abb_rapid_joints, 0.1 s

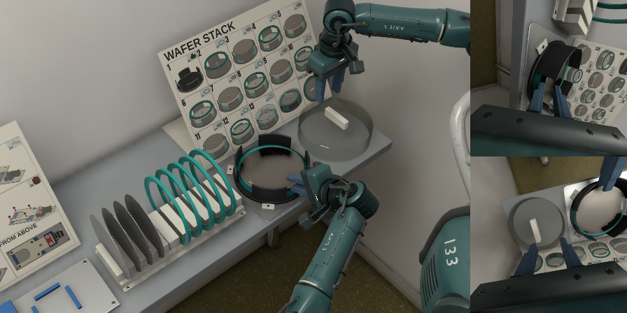R joints 100 51 -97 79 -84 91 -139, 535 -333 1041, 1 1 -100, 24 97 1, 44. L joints 44 -4 -76 89 -9 -79 -23, 493 -146 925, 81 -21 -54, 52 -14 84, 18. Torso joints 429. Base. Camera 83 564 1920, 42 -52 -74, -79 -61 -2
T_ROB_R: MoveAbsJ [99.7,50.7,-96.8,78.7,-84.0,91.3,-138.7], vmax, fine, tool0;
T_ROB_R: g_MoveTo 43.9;
T_ROB_L: MoveAbsJ [44.4,-3.9,-75.7,89.5,-9.5,-78.6,-23.5], vmax, fine, tool0;
T_ROB_L: g_MoveTo 18.0;
Set_torso [428.8];
Set_base [0.0,0.0,0.0];

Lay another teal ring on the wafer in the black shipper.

T_ROB_L: MoveAbsJ [44.7,-3.0,-76.9,93.7,-9.7,-82.6,-25.5], vmax, fine, tool0;
